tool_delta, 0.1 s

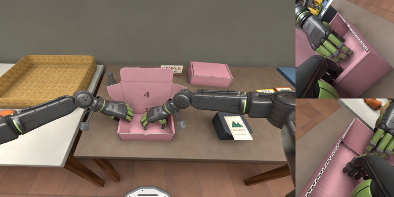R 31 577 319, -1 100 -1, -100 -1 0, 71, tips 15 4 124, 21 91 125, 4 91 125, -13 91 121, -27 93 108. L -120 556 349, 11 97 21, -99 10 4, 39, tips 15 -20 124, 21 -74 126, 5 -73 125, -12 -74 122, -27 -76 110. Base. Head 0 49. Camera 594, 0 75 66, 100 0 0

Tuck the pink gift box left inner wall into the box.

R501497509501501500507t501496500m499505502r500500500l499501500 L500501501500500500498t500500500i500503500m500501500r500500500l500500500 B500500500
